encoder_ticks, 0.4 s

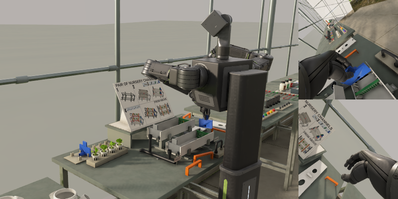R joints 112 82 -98 104 95 -57 2, 523 -381 1222, 13 5 -99, 93 34 14, 20, tips 12 23 105, 20 56 105, 5 56 105, -8 34 55, -18 33 49. L joints 92 -1 -118 114 47 -35 62, 274 -168 987, -10 -2 -99, -19 98 0, 1, tips 12 -31 104, 20 -45 105, 4 -45 105, -9 -36 47, -18 -35 43. Torso joints 838. Base. Camera -931 1240 1545, 76 -61 -24, -62 -78 2
3317,2984,935,3227,3125,1396,2072,20,12,23,105,20,56,105,5,56,105,-8,34,55,-18,33,49,3093,2036,709,3348,2584,1648,2755,1,12,-31,104,20,-45,105,4,-45,105,-9,-36,47,-18,-35,43,838,0,0,2048

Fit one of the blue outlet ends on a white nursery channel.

3317,2984,934,3227,3125,1396,2072,19,12,24,105,20,56,105,6,56,105,-9,34,55,-18,33,50,3038,2067,717,3363,2492,1635,2779,0,13,-45,98,18,-38,103,4,-38,102,-9,-36,47,-18,-34,44,838,0,0,2048
